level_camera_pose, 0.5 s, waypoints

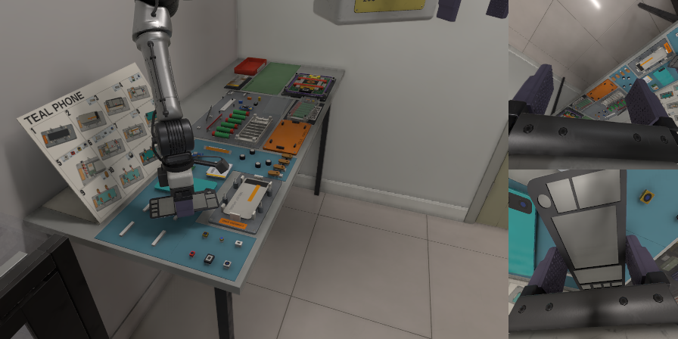R -172 547 674, 0 100 -1, 25 -1 -97, 76. L 384 122 674, 0 100 0, -97 0 -24, 94. Base. Camera 1413, 0 56 83, 100 0 0
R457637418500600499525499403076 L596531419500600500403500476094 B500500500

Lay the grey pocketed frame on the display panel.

R486637432500600500583500444070
